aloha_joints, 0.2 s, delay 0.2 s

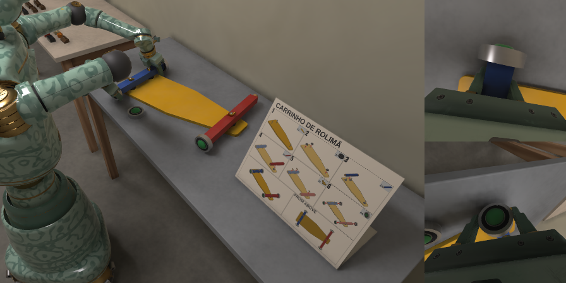R joints 109 -11 -117 101 -140 52 -85, 401 191 843, 30 48 -82, -47 83 31, 67. L joints 99 42 -107 78 -127 76 51, 634 322 816, 26 15 -95, 49 -87 0, 37. Torso joints 251. Base. Camera 291 -1077 1648, 31 68 -67, 91 -41 1
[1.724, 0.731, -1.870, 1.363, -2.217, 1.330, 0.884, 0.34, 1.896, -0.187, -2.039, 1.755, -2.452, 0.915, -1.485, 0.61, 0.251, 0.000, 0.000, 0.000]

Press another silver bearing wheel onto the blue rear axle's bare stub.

[1.726, 0.736, -1.871, 1.376, -2.222, 1.333, 0.892, 0.25, 1.895, -0.190, -2.038, 1.739, -2.441, 0.907, -1.495, 0.52, 0.251, 0.000, 0.000, 0.000]
